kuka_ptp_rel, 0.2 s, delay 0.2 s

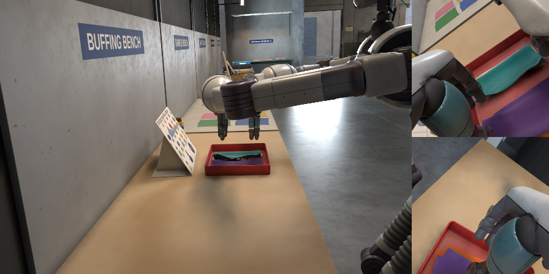R joints 93 66 -79 104 116 -72 -72, 596 -293 168, -1 -1 -100, -22 98 -1, 39, tips 21 29 153, 30 88 155, 6 88 155. L joints 102 11 -89 78 88 -51 -13, 737 -244 175, 1 0 -100, -21 98 0, 39, tips 21 -28 153, 30 -88 154, 6 -88 155. Torso joints 489. Base. Camera 272 1367 586, 31 -92 -24, -95 -31 -5

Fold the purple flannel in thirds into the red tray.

R: PTP_REL {A1 0.97, A2 -0.01, A3 0.22, A4 3.57, A5 -0.45, A6 0.70, A7 3.94}
R: GRIP(46.3)
R: SET_thumb({thumb_x -0.1, thumb_y -2.1, thumb_z 0.0})
R: SET_index({index_x 0.0, index_y 1.6, index_z 0.0})
R: SET_middle({middle_x 0.0, middle_y 1.5, middle_z 0.0})
L: PTP_REL {A1 0.61, A2 4.54, A3 0.39, A4 5.77, A5 -0.20, A6 -0.65, A7 1.57}
L: GRIP(46.1)
L: SET_thumb({thumb_x 0.9, thumb_y 0.9, thumb_z 0.0})
L: SET_index({index_x 0.0, index_y -1.4, index_z 0.0})
L: SET_middle({middle_x 0.0, middle_y -1.2, middle_z 0.0})
